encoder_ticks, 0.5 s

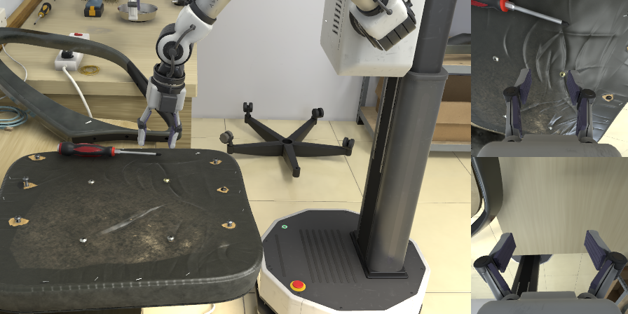R joints 127 0 67 0 -60 0, 679 -248 239, 0 0 -100, 0 -100 0, 96. L joints 136 27 99 -30 -28 -76, 581 405 162, 18 -4 -98, -97 -16 -17, 53. Torso joints 599. Camera 516 1561 767, -8 -87 -49, -100 6 5
3490,2047,2808,2046,1368,2050,96,3595,2358,3174,1703,1733,1186,53,599

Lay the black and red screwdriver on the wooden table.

3490,2048,2809,2047,1368,2049,96,3476,2215,3013,1982,1812,1651,53,599
